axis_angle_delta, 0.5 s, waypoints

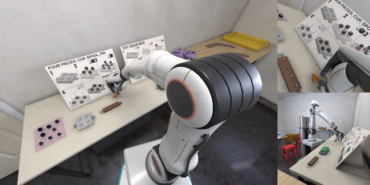R 551 172 48, 6 3 -100, 69 72 7, 4, tips 22 48 176, 23 85 178, 9 62 105, -14 57 93, -30 55 84. Base. Head -15 49. Camera 17 137 621, 64 -17 -75, -25 -97 0

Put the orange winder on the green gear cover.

position: 0.0 -0.1 -1.7; rotation: 0.43 -0.80 -0.41 0.1; gripper: 0.4; thumb: 0.0 0.0 0.1; index: 0.0 0.0 0.0; middle: 0.0 0.0 0.0; ring: 0.0 0.0 0.0; little: 0.0 0.0 0.0
base: 0.0 0.0 0.0
